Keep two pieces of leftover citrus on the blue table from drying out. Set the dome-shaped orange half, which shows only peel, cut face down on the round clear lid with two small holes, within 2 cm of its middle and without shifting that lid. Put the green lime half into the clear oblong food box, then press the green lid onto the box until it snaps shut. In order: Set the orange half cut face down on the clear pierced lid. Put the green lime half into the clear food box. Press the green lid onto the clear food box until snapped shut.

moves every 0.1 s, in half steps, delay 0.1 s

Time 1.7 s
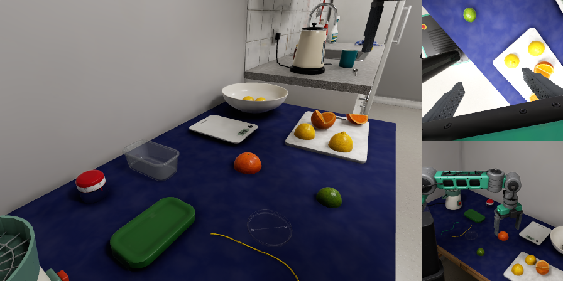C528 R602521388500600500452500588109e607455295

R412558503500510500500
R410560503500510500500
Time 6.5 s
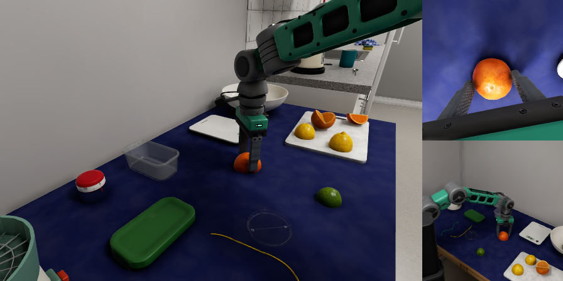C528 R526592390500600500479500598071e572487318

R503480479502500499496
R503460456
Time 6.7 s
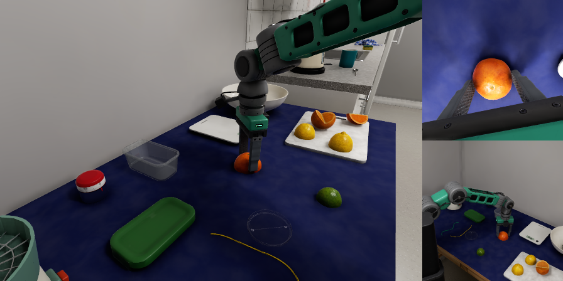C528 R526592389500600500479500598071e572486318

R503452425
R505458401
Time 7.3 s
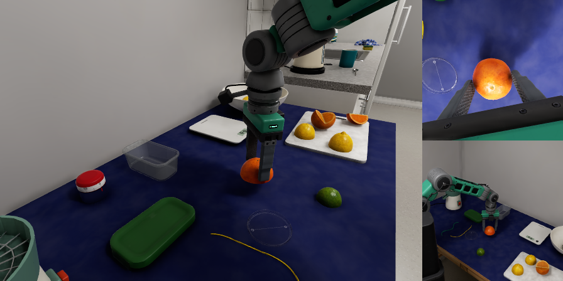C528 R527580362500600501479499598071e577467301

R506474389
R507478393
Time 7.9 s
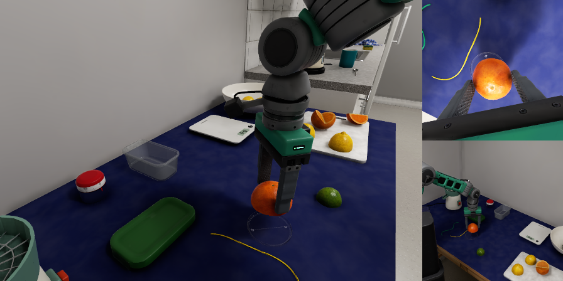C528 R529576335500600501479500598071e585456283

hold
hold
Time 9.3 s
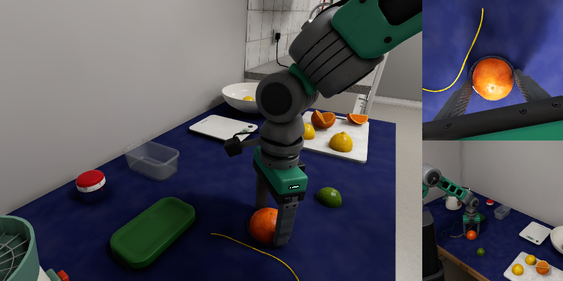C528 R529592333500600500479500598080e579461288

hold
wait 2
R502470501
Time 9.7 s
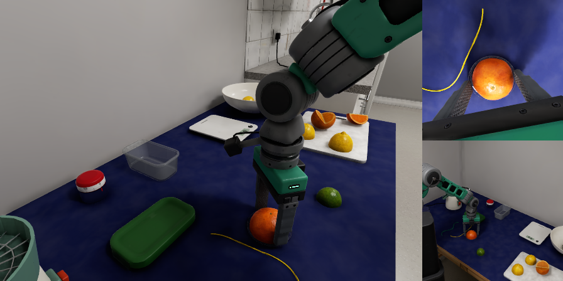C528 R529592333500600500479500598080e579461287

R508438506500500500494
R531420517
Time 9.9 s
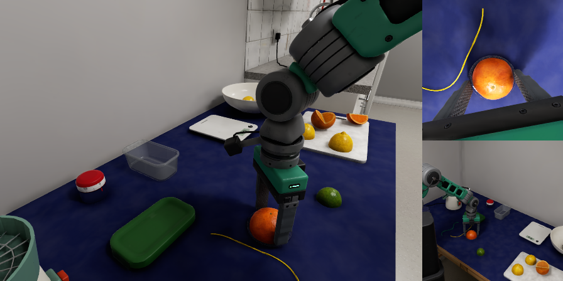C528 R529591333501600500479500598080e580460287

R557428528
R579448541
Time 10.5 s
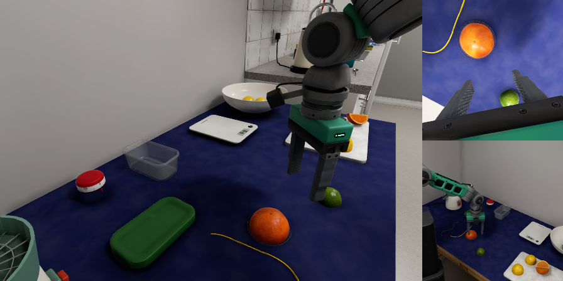C528 R549575344500600500479500598074e594453282

R590520544
R564534533
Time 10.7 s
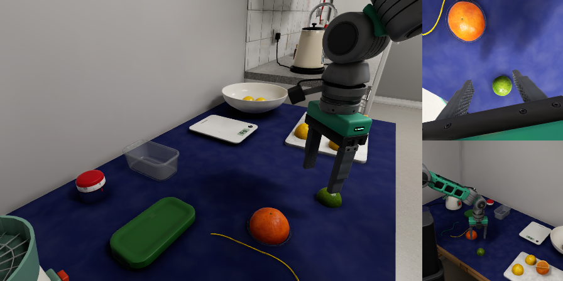C528 R559575349500600500479500598074e596453283

R536540519
R515530509
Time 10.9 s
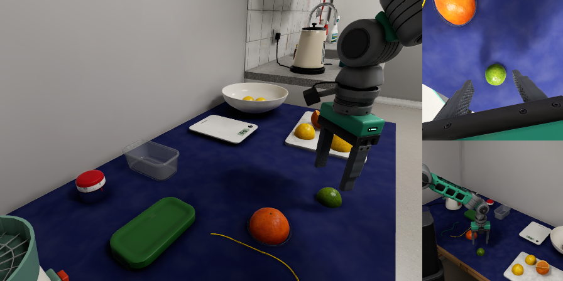C528 R567578352500600499479501598074e598454285

hold
hold
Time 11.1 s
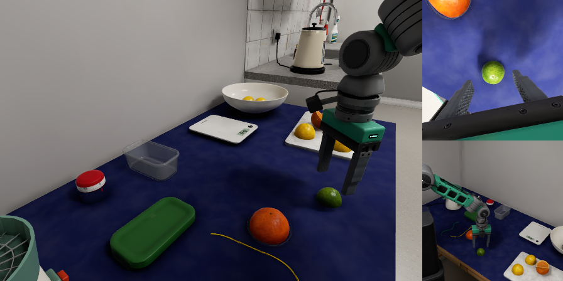C528 R569582353500600499479501598074e597455287

hold
hold
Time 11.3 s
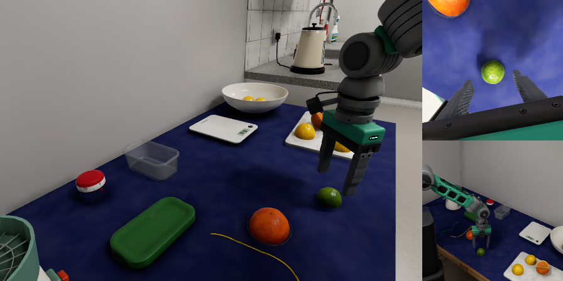C528 R569582353500600500479500598074e597455287

R498528501
R498554501
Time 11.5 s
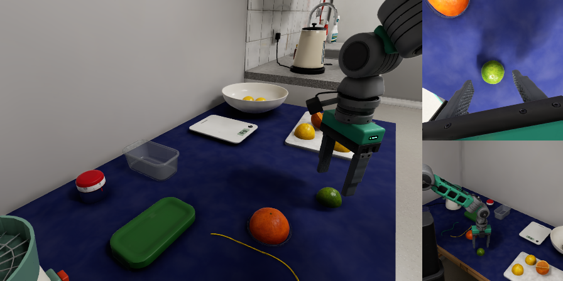C528 R569582353500600500479500598074e597455287

R500562500
R500548500
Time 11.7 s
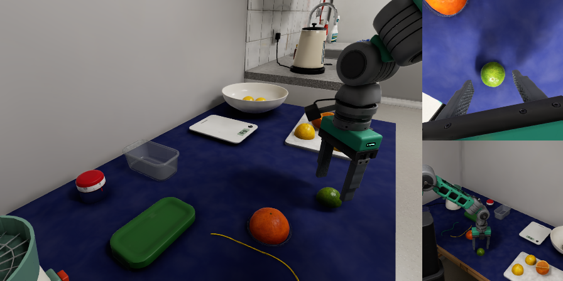C528 R569587354501600500479500598074e596457290

R502526499
R500510500
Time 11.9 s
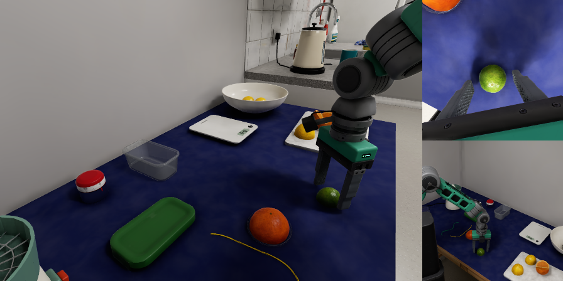C528 R569593353501600499479501598074e594459293

hold
hold
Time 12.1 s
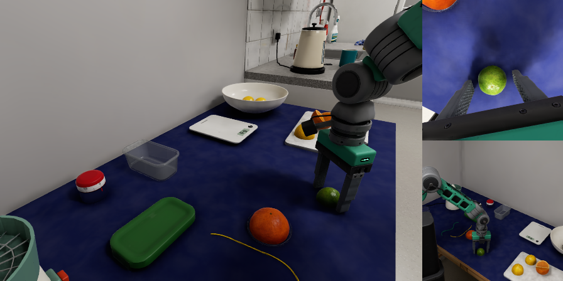C528 R569594354501600500479500598074e594459294

hold
R500500500501500502472
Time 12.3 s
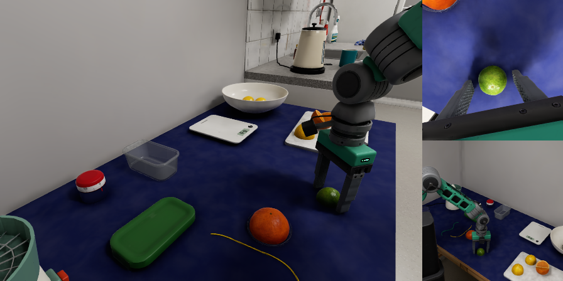C528 R569594353500600500479500598074e594459294

hold
hold
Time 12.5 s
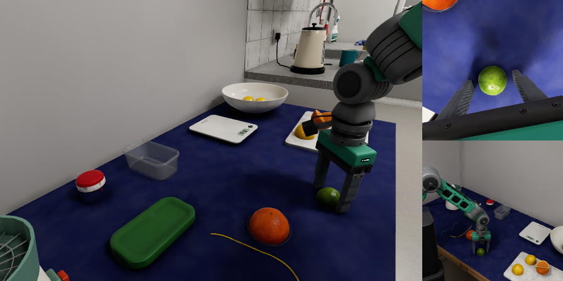C528 R569594353500600500479500598074e594459294

hold
hold
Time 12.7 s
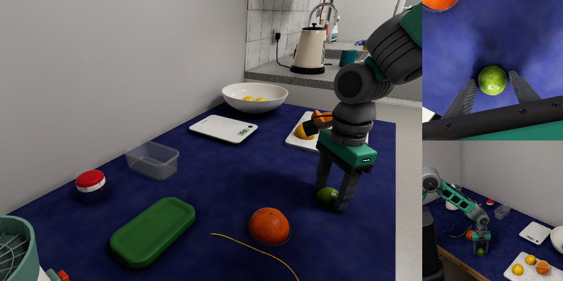C528 R569594353500600500479500598058e594459294

hold
hold
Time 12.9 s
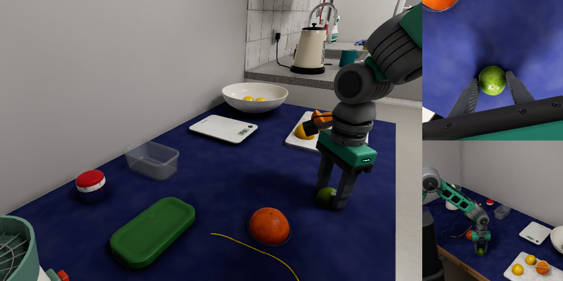C528 R569594353500600500479500598050e594459294

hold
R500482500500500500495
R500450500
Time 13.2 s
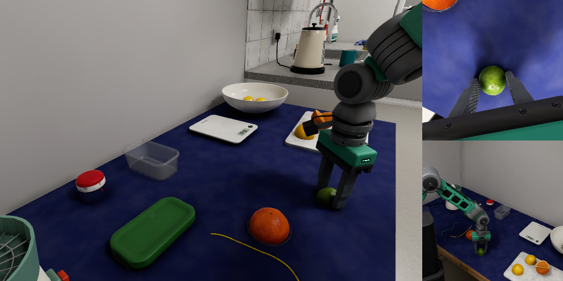C528 R569594353500600500479500598049e594459294

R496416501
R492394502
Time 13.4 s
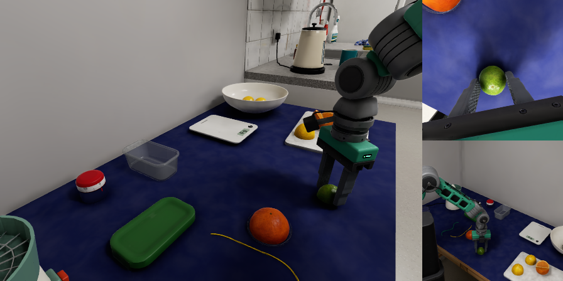C528 R569590354500600500479500598049e596457291

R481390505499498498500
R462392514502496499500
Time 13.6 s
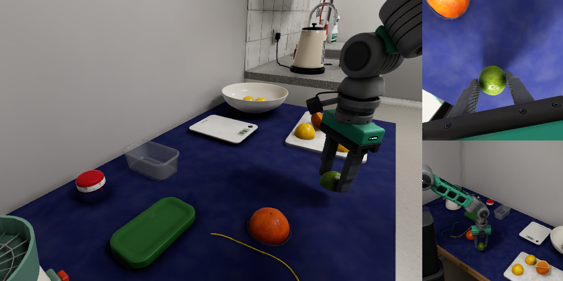C528 R568579354499600501479499598051e598454286

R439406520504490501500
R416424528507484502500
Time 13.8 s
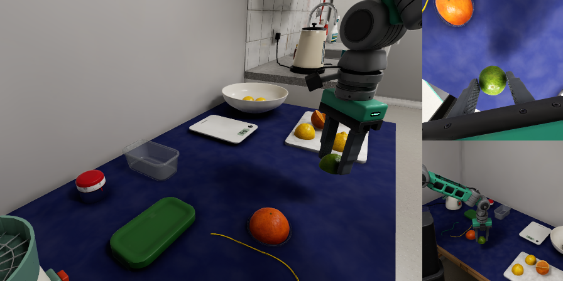C528 R565569355500600501478499598051e599452282

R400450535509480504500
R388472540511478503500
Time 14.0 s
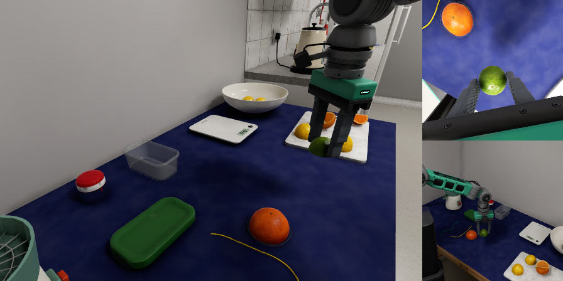C528 R557560357499600504473496596052e597452281

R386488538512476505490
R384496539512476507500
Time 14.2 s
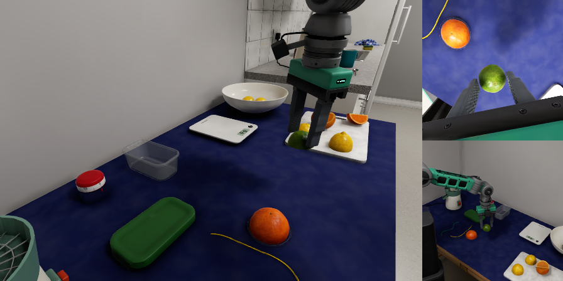C528 R546557361498600507466493594052e594453284

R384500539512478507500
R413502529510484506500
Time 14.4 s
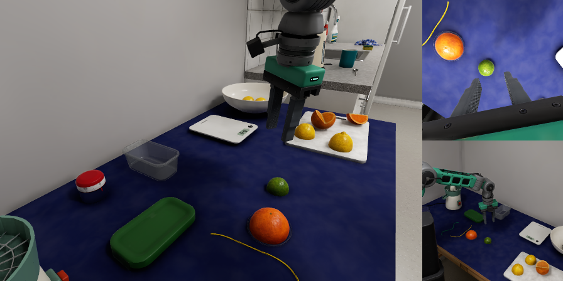C528 R534556365496599510458489590044e589456287

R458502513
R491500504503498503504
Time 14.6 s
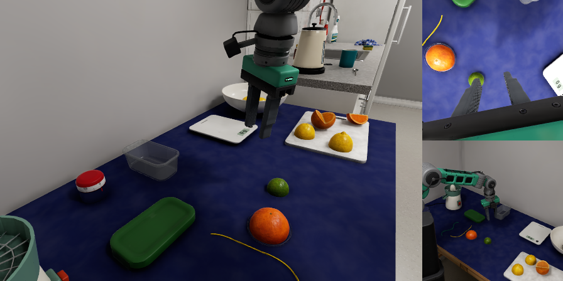C528 R524556368494599513453485587042e584458291

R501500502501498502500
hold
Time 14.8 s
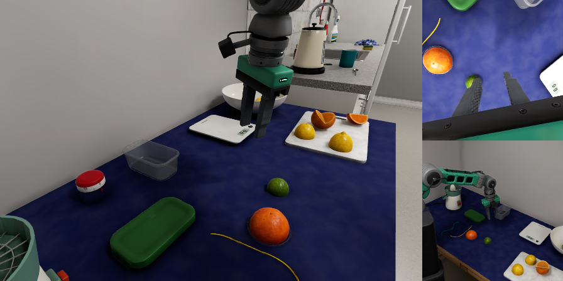C528 R523556369493599514452484586042e583459291

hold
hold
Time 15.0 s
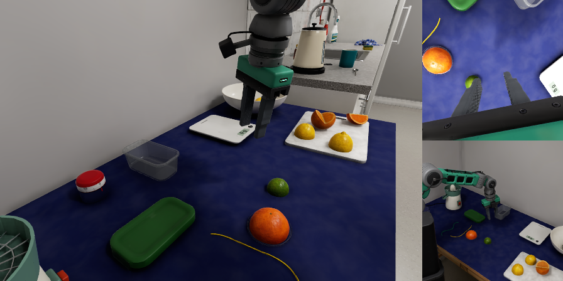C528 R523557369492599514452484586046e584459291

R517520493498500499526
R534542489493502496500
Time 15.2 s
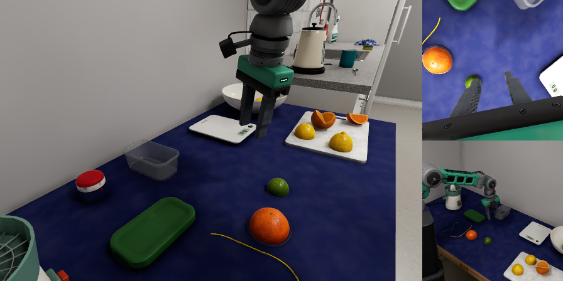C528 R523556369492599514452484586046e584459291

R551562482490504494500
R557570483488504493500
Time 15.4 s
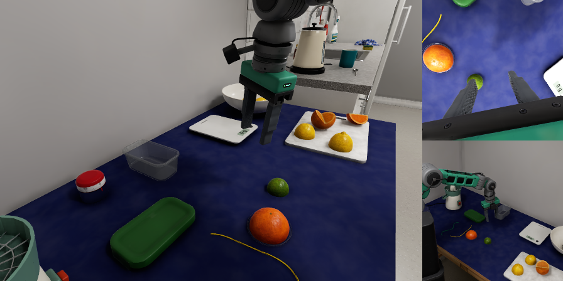C528 R526560368494599512452486586064e584459291

R559574480486504493500
R555572481486504493500
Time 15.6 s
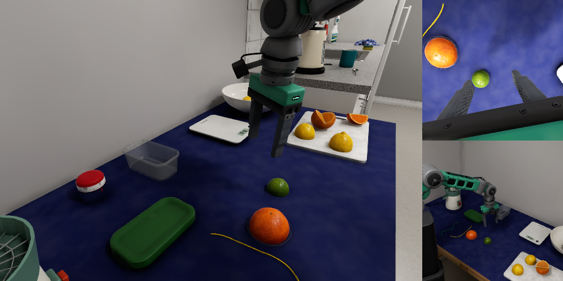C528 R532567366496600508453491588072e585460293

R540562485490504494500
R525548491495502495500
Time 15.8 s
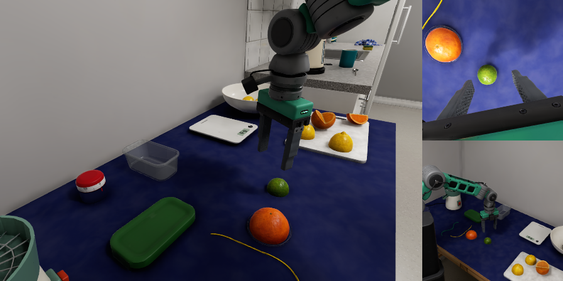C528 R538575364498600503454497589072e585461295

R512528497
R506510498
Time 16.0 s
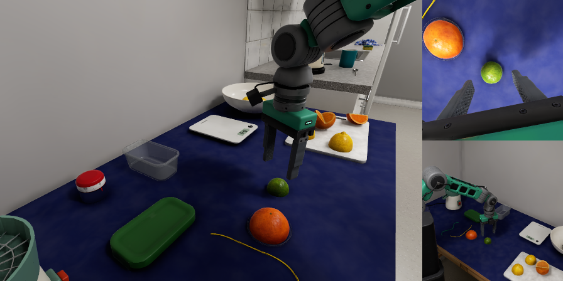C528 R540580363500600501455499589072e584463297

hold
R500500500
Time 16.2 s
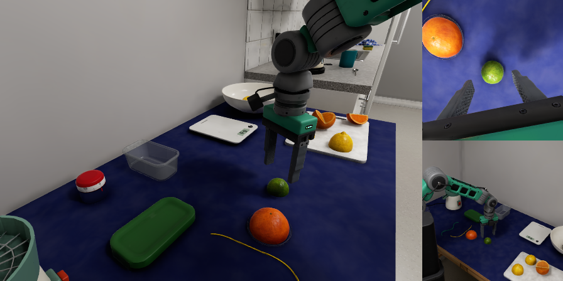C528 R541582363500600500455500589072e584463298

hold
R500516500
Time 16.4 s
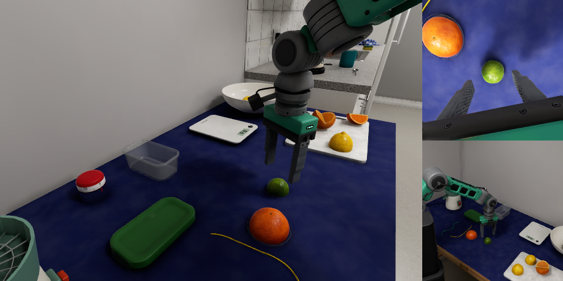C528 R541582363500600500455500589072e584463297

R500544500
R500560500
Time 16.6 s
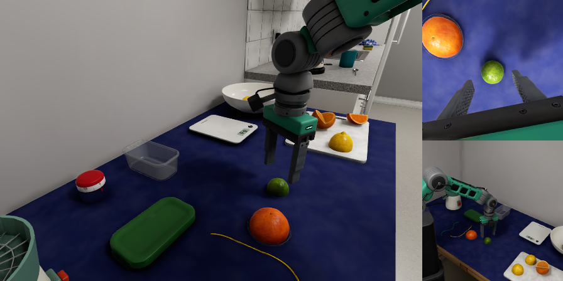C528 R541582363500600500455500589072e584463298

R500558500
R500540500
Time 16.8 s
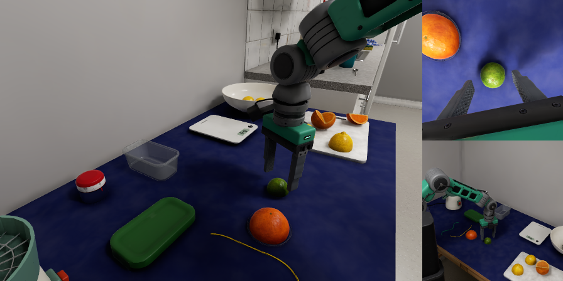C528 R541589363501600500455500589072e582466300

R500520500
R498504501501500502500
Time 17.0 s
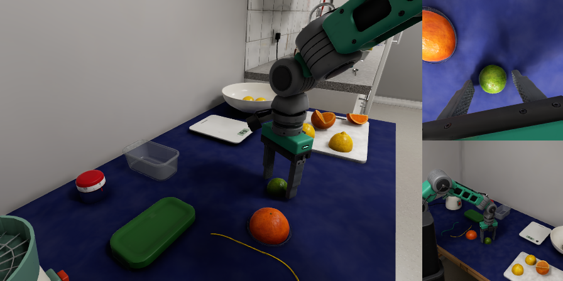C528 R541594363501600500455500589072e581468302

R500498500
hold
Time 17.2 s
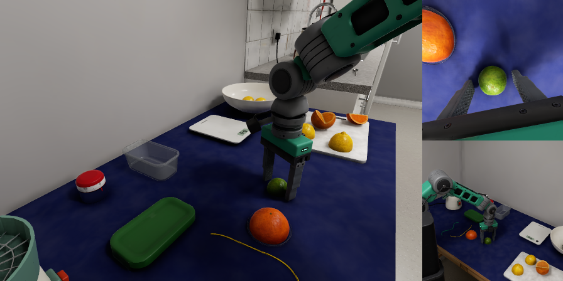C528 R541594363500600500455500589072e581468302

hold
hold
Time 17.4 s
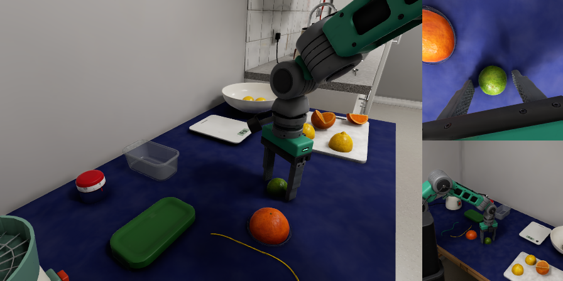C528 R541594363500600500455500589072e581468302

R500500500500500500473
hold
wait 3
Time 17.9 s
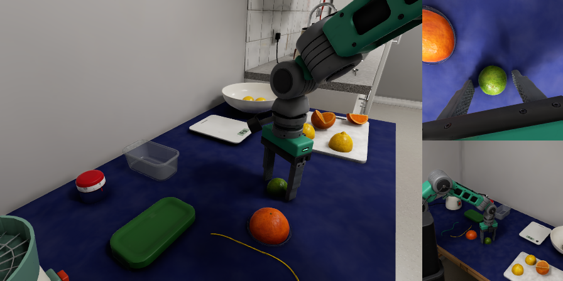C528 R541594363500600500455500589071e581468302

hold
hold
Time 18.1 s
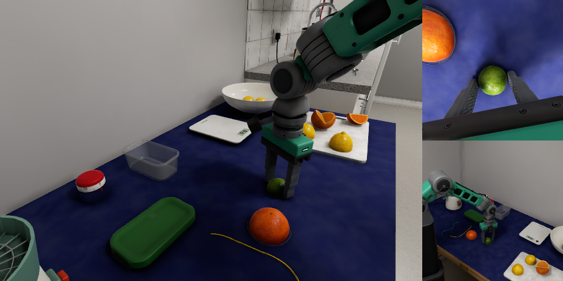C528 R541594363500600500455500589053e581468302

hold
R492486502
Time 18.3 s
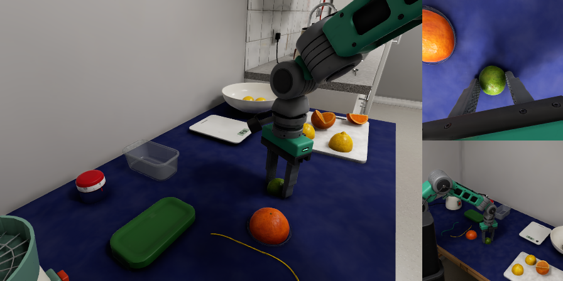C528 R541594363500600500455500589049e581468302

R479464508
R455450516502496501494
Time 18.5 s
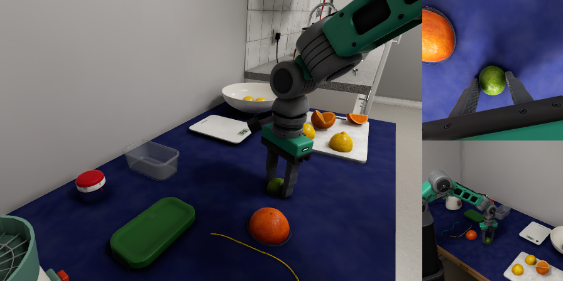C528 R541593363500600500455500589049e581467302

R429452523507490504500
R408462528510484506500
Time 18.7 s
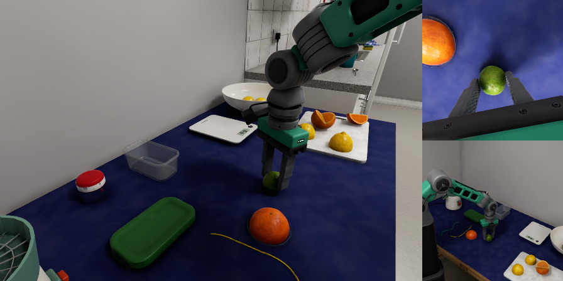C528 R537588365499600501454499589049e581467301

R399468533512482507500
R398472535513480509500
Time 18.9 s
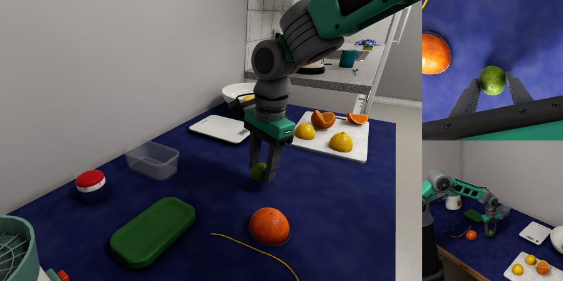C528 R528584367498600504449495586049e578468301

R398474535515480510500
R395474534515480510500
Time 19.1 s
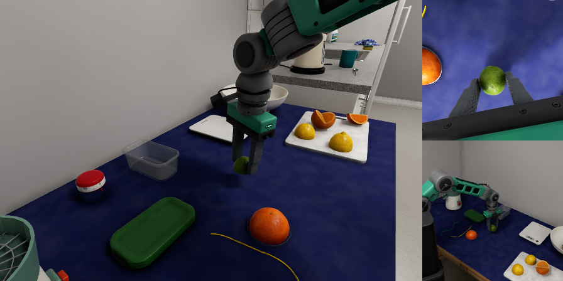C528 R518581371495600508444491582048e574470302

R395476534513480511500
R395476534512480513500
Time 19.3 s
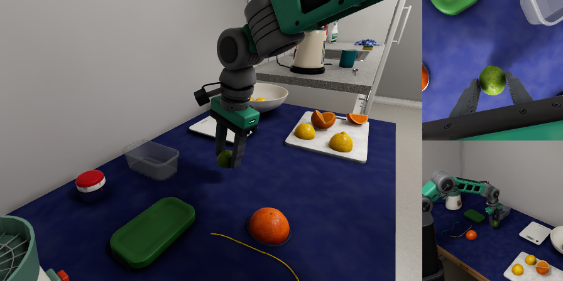C528 R507579374491599512438485577048e570473303

R397476533512480513500
R397476533512482513500
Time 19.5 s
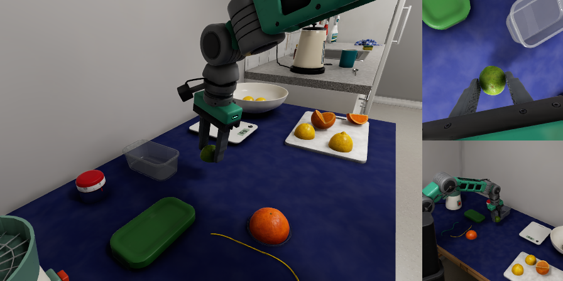C528 R496576378486598515434479572048e566477304

R395476534512482513500
R395476534512482513500
